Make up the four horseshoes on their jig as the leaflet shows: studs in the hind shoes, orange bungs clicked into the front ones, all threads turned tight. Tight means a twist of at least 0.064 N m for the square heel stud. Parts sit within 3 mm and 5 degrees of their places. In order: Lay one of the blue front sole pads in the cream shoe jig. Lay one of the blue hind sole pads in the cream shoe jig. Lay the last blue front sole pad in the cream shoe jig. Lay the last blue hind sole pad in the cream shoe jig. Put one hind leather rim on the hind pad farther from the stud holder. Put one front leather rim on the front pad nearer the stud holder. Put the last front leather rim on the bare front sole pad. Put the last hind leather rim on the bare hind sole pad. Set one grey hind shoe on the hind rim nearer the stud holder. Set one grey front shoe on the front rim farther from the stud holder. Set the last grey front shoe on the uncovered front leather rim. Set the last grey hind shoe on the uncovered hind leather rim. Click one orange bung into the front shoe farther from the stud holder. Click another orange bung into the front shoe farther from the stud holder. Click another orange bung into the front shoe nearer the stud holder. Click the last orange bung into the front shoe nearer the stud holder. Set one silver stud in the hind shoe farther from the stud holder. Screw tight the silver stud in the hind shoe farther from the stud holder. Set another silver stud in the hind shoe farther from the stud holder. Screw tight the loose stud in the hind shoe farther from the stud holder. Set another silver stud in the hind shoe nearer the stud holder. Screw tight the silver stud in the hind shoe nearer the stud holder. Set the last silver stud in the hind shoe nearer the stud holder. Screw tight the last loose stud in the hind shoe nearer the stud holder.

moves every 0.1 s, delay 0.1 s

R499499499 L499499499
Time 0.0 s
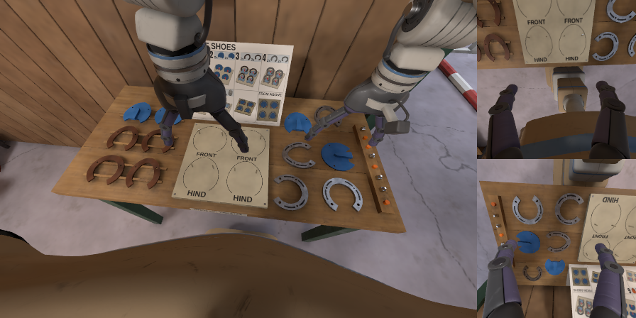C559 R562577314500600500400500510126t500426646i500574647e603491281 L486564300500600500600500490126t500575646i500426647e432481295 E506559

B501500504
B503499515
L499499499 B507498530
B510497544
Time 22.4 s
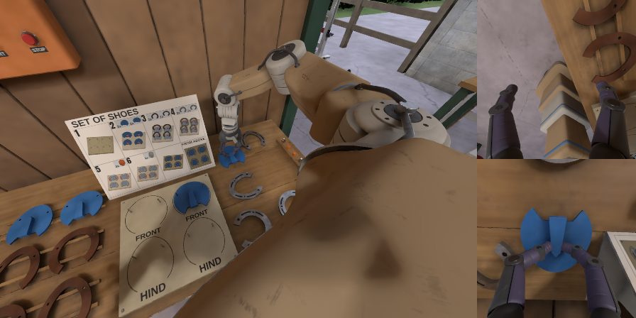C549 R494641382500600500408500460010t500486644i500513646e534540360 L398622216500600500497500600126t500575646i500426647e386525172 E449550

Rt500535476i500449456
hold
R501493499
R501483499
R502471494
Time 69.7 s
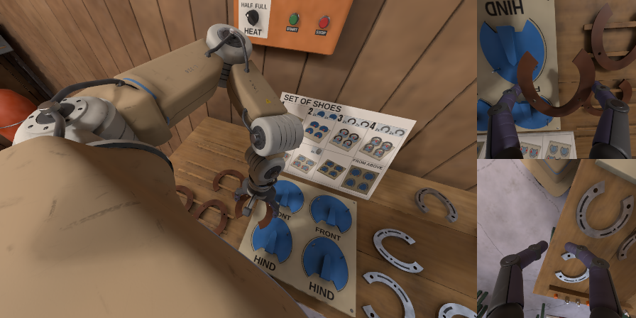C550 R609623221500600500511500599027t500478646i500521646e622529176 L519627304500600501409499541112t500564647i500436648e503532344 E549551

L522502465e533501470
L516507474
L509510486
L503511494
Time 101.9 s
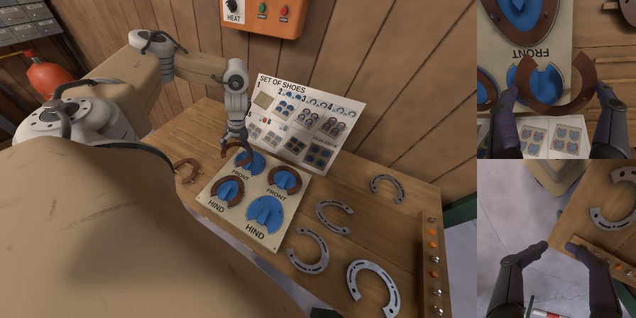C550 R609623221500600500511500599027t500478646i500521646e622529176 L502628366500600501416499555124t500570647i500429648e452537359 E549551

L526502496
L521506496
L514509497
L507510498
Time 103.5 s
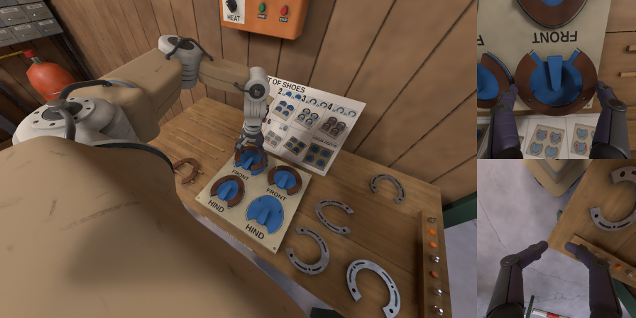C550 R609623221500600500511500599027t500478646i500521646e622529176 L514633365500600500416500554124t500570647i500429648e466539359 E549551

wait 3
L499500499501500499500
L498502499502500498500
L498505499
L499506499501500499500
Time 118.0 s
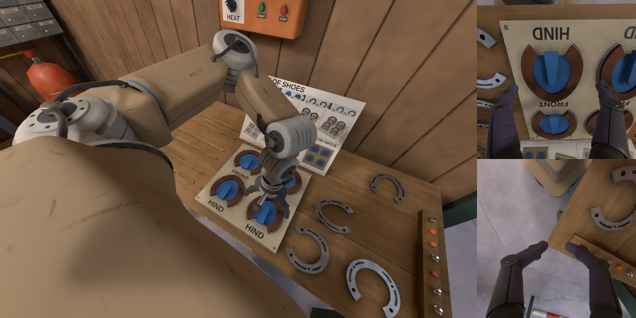C550 R609623221500600500511500599027t500478646i500521646e622529176 L522626315501600503412499548126t500574647i500427647e494531350 E549551

L468489544499483500500
L467495546498482501500
L470496543499483501500
L478497531500488500500
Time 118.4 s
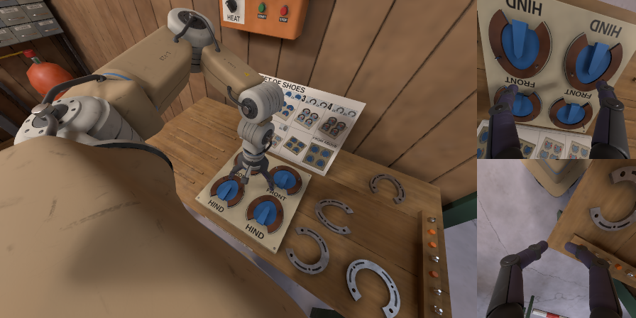C550 R609623221500600500511500599027t500478646i500521646e622529176 L509623334500600501403500524126t500574647i500427647e470528358 E549551

L487497518500493500500
L494498508
hold
L499499499
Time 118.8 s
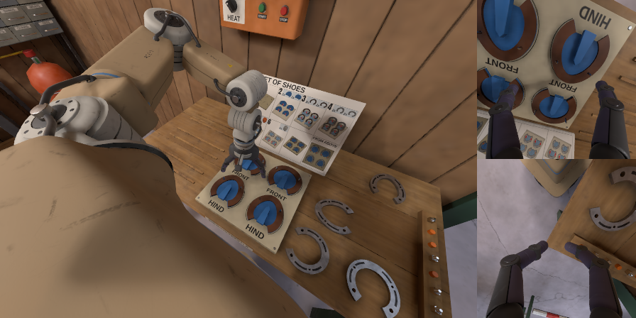C550 R609623221500600500511500599027t500478646i500521646e622529176 L506623339500600500402500518126t500574647i500427647e463529359 E549551

hold
L499499499500499500500
hold
B500500502
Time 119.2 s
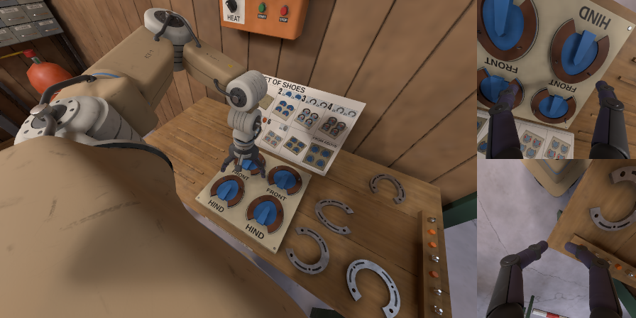C550 R609623221500600500511500599027t500478646i500521646e622529176 L506623339500600500401500517126t500574647i500427647e463529359 E549551

B501499508
B501499516
B502498525
B502498534
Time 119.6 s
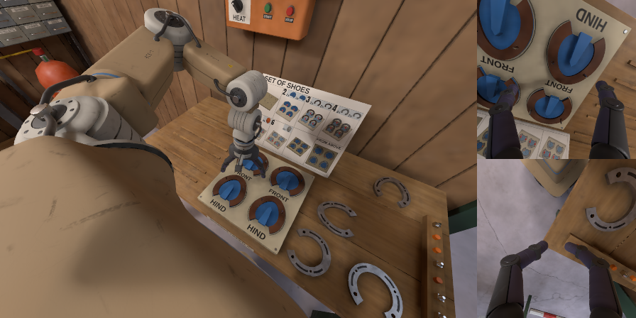C550 R609623221500600500511500599027t500478646i500521646e622529176 L506623339500600500401500517126t500574647i500427647e463529359 E549551

B503497542
B504497550
B504497556
B504496562
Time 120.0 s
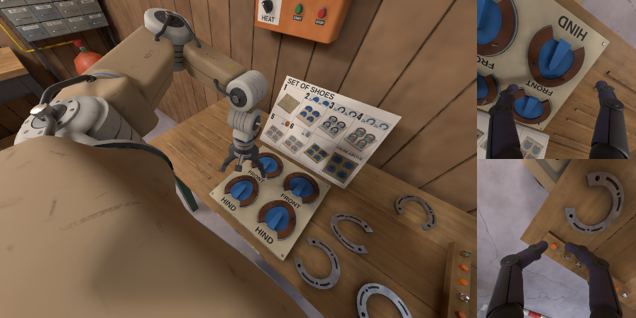C550 R609623221500600500511500599027t500478646i500521646e622529176 L506623339500600500401500517126t500574647i500427647e463529359 E549551

B505495568
B505495573
B505496576
B506495577
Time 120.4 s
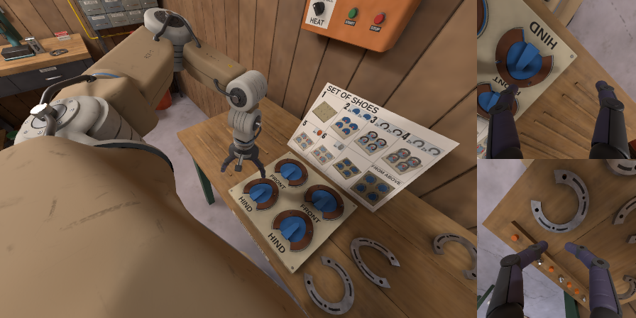C550 R609623221500600500511500599027t500478646i500521646e620529173 L506623339500600500401500517126t500574647i500427647e466529360 E549551

B506495580
B506495581
B506495579
B506495578
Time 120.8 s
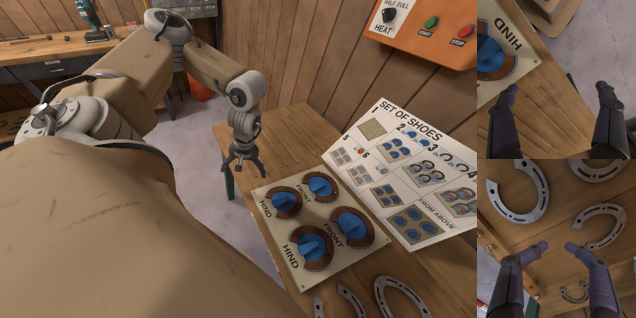C550 R609623221500600500511500599027t500478646i500521646e622529176 L506623339500600500401500517126t500574647i500427647e463529359 E549551

B505495578
B505496573
B505496568
B505496563
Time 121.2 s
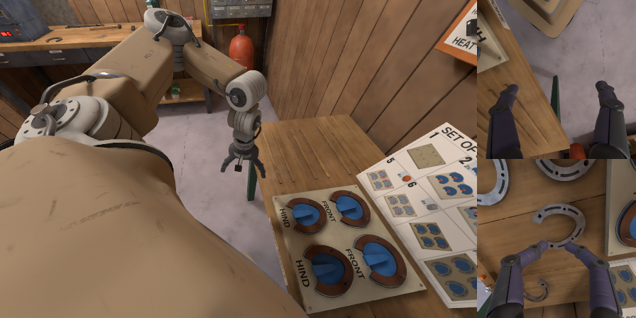C550 R609623221500600500511500599027t500478646i500521646e622529176 L506623339500600500401500517126t500574647i500427647e463529359 E549551

B504496557
B503497552
B503497545
B503497537
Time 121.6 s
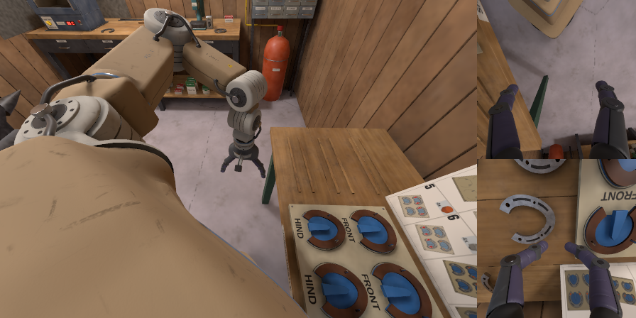C550 R609623221500600500511500599027t500478646i500521646e622529176 L506623339500600500401500517126t500574647i500427647e463529359 E549551

B502498529
B501499519
B501499511
hold
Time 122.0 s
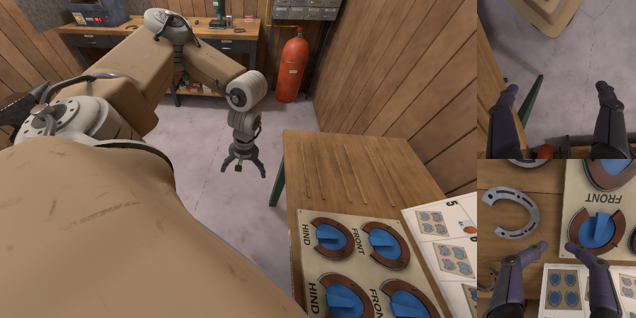C550 R609623221500600500511500599027t500478646i500521646e622529175 L506623339500600500401500517126t500574647i500427647e464529359 E549551

hold
hold
hold
E496500
E481500
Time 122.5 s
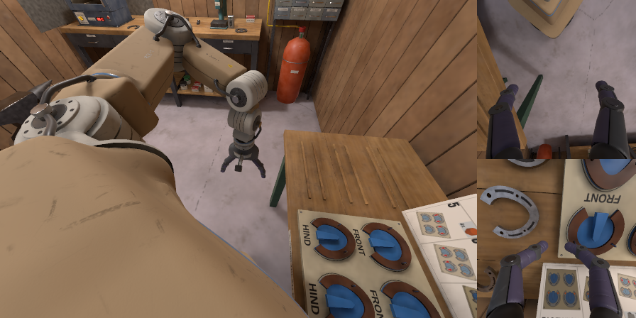C550 R609623221500600500511500599027t500478646i500521646e622529176 L506623339500600500401500517126t500574647i500427647e463529359 E549551

E455499
E426499
E398499
E373498
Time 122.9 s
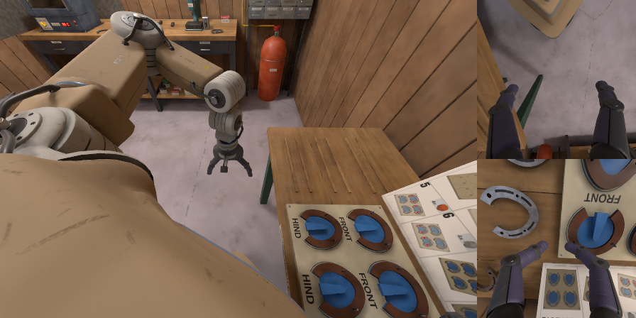C550 R609623238500600500495500600027t500478646i500521646e629529195 L489623338500600500400500501126t500574647i500427647e444529351 E540551

E353498
E341498
E337498
E337498
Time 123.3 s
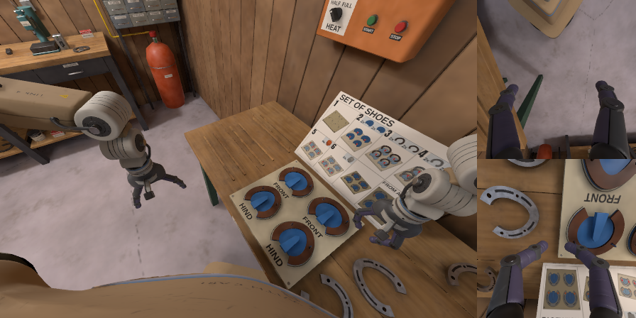C550 R582623305500600500432500574027t500478646i500521646e624529284 L425623305500600500422500437126t500574647i500427647e382529287 E501550

E345498
E361498
E384498
E410498
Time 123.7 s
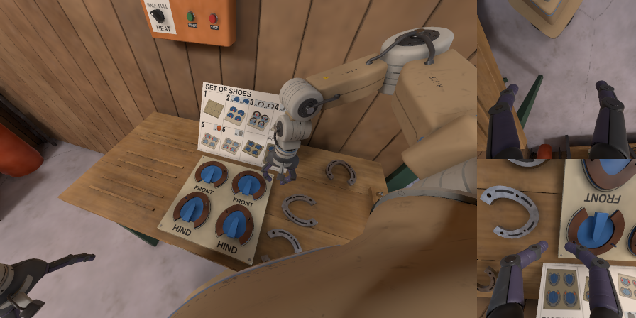C549 R520623338500600500401500517027t500478646i500521646e567529348 L397623242500600500477500403126t500574647i500427647e374529201 E463550

E441499
hold
hold
hold
